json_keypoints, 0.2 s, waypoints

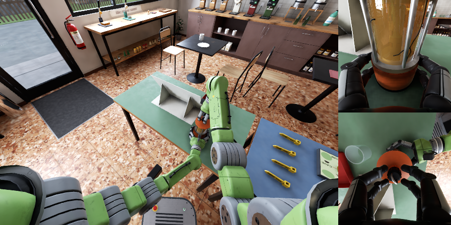R 570 -201 184, 0 0 -100, -79 61 0, 28, tips 19 -22 147, 18 22 147, -18 22 147, -18 -22 147. L 571 -201 30, 93 -30 -21, -31 -95 0, 83, tips 19 50 147, 18 -49 147, -18 -50 147, -18 51 146. Base. Camera 111 2 774, 65 3 -76, 4 -100 0
{"right": {"points": [570.2, -200.6, 303.9, 589.3, -215.5, 183.9, 551.4, -186.3, 183.8], "thumb": [18.9, -21.7, 146.6], "index": [18.4, 22.2, 146.8], "middle": [-18.4, 22.3, 146.6], "ring": [-18.4, -21.9, 146.7]}, "left": {"points": [458.9, -164.8, 55.7, 554.6, -250.0, 30.5, 586.4, -151.8, 30.5], "thumb": [18.9, 50.5, 146.9], "index": [18.4, -48.8, 146.7], "middle": [-18.4, -49.7, 146.6], "ring": [-18.4, 51.1, 146.5]}, "base": [0.0, 0.0, 0.000]}

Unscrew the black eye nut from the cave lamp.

{"right": {"points": [570.5, -200.7, 302.9, 580.2, -222.8, 182.9, 560.3, -179.0, 182.9], "index": [18.4, 22.1, 147.0], "middle": [-18.4, 22.2, 145.8], "ring": [-18.4, -22.2, 146.8]}, "left": {"points": [458.7, -164.6, 55.2, 556.8, -242.7, 30.1, 583.9, -159.0, 30.1], "thumb": [19.3, 28.5, 144.9], "index": [17.4, -9.8, 139.7], "middle": [-19.4, -9.8, 139.6], "ring": [-19.4, 10.0, 140.5]}, "base": [-0.1, 0.2, 0.000]}
